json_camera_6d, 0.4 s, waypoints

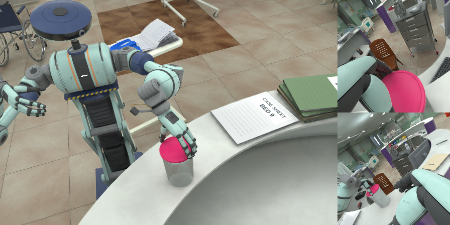R -460 -53 1052, 90 4 42, 31 63 -72, 96, tips 15 -12 123, 21 106 124, 4 106 125, -13 107 122. L 24 122 1001, 9 79 61, -76 -34 55, 96, tips 15 16 121, 22 -111 121, 4 -112 123, -13 -107 122. Camera 2011, -12 -75 -65
{"right": {"position": [-0.460, -0.053, 1.052], "rotation": [0.294, -0.779, -0.554, 0.308, 0.626, -0.716], "gripper": 0.096, "thumb": [0.015, -0.012, 0.123], "index": [0.021, 0.106, 0.124], "middle": [0.004, 0.106, 0.125], "ring": [-0.013, 0.107, 0.122]}, "left": {"position": [0.024, 0.122, 1.001], "rotation": [-0.644, 0.515, -0.565, -0.760, -0.343, 0.553], "gripper": 0.096, "thumb": [0.015, 0.016, 0.121], "index": [0.022, -0.111, 0.121], "middle": [0.004, -0.112, 0.123], "ring": [-0.013, -0.107, 0.122]}}

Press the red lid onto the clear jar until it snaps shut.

{"right": {"position": [-0.460, -0.053, 1.053], "rotation": [0.294, -0.779, -0.553, 0.308, 0.625, -0.717], "gripper": 0.096, "thumb": [0.015, -0.012, 0.123], "index": [0.021, 0.106, 0.124], "middle": [0.004, 0.106, 0.125], "ring": [-0.013, 0.107, 0.122]}, "left": {"position": [0.026, 0.135, 1.013], "rotation": [-0.644, 0.512, -0.568, -0.760, -0.343, 0.552], "gripper": 0.096, "thumb": [0.012, -0.022, 0.124], "index": [0.020, -0.081, 0.127], "middle": [0.006, -0.099, 0.125], "ring": [-0.011, -0.095, 0.125]}}
